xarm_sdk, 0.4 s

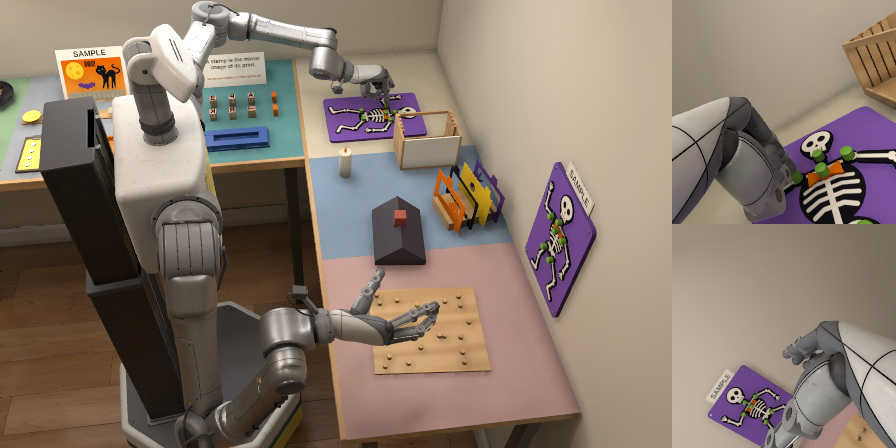R 434 -403 295, 84 54 3, 54 -84 0, 104, tips 9 -10 133, 25 112 135, 7 113 135, -11 113 131. L 683 455 39, 44 -9 -90, -90 0 -44, 0, tips 22 -47 87, 19 -50 134, 6 -47 81, -11 -43 71. Base. Camera 149 -1020 1233, 16 64 -75, 97 -25 0
right.set_servo_cartesian([434.5, -402.9, 295.1, 3.1, -88.6, -150.4])
right.set_gripper_position(850)
right.move_thumb(8.8, -9.9, 133.1)
right.move_index(24.9, 112.3, 134.9)
right.move_middle(6.5, 112.7, 135.3)
right.move_ring(-11.4, 113.1, 131.3)
left.set_servo_cartesian([683.0, 455.4, 38.8, -153.9, -4.5, -92.3])
left.set_gripper_position(0)
left.move_thumb(22.4, -47.4, 86.7)
left.move_index(19.1, -49.9, 133.9)
left.move_middle(6.5, -47.4, 80.7)
left.move_ring(-11.0, -43.2, 71.3)
base.move(0.0, 0.0, 0.0)

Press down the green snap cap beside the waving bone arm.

right.set_servo_cartesian([434.0, -403.1, 295.1, 3.1, -88.5, -150.4])
left.set_servo_cartesian([683.0, 455.2, 44.7, -153.9, -4.5, -92.4])
left.move_thumb(22.2, -47.5, 86.4)
left.move_index(18.1, -51.9, 134.9)
left.move_middle(6.5, -47.0, 80.9)
left.move_ring(-11.0, -42.9, 71.8)
base.move(-0.1, 0.0, 0.0)
